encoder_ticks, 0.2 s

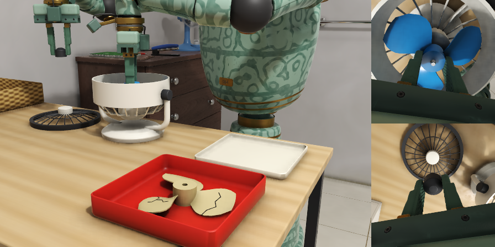R joints 86 26 -58 74 125 -142 -141, 585 -198 950, -1 0 -100, -84 55 0, 28. L joints 84 14 -75 87 116 -124 74, 501 30 886, 0 -1 -100, -62 -78 0, 34. Torso joints 249. Base. Camera 969 819 1031, -61 -75 -27, -78 63 0
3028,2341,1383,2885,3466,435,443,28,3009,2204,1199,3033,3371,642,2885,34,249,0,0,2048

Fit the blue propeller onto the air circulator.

3028,2341,1383,2885,3467,434,443,20,3002,2204,1198,3031,3362,646,2881,26,249,0,0,2048
